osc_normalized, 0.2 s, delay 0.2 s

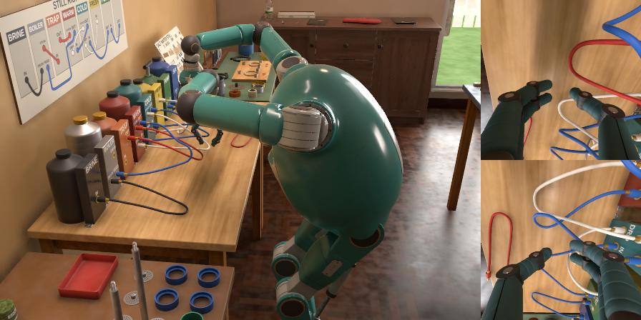R 462 -375 162, 5 -4 -100, 99 12 5, 27, tips 0 -23 145, 12 21 146, -12 22 146. L 383 -214 88, 6 -4 -100, 100 7 6, 26, tips 0 22 146, 12 -21 147, -12 -21 147. Base. Camera 133 1372 821, 7 -89 -45, -100 -7 -2

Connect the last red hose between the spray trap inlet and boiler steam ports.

[0.000, 0.000, 0.000, 0.000, 0.000, 0.000, 0.57, 0.000, 0.000, 0.000, 0.000, 0.000, 0.000, 0.000, 0.000, 0.000, 0.000, 0.000, 0.000, 0.000, 0.000, 0.000, 0.58, 0.000, 0.000, 0.000, 0.000, 0.000, 0.000, 0.000, 0.000, 0.000, -0.019, -0.117, -0.012]
